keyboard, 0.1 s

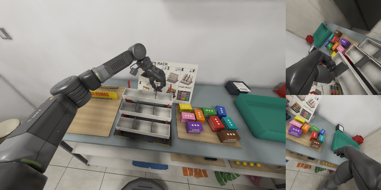R 489 320 36, 0 100 0, 38 0 92, 96, tips 15 -12 123, 21 106 124, 4 106 125, -13 107 122, -28 104 102. L 76 375 457, 5 99 14, -96 1 29, 0, tips 17 -43 123, 22 -56 123, 5 -55 122, -10 -40 66, -21 -39 60. Base. Camera 611, 0 68 73, 100 0 0

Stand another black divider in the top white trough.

L> a1 f1 s1
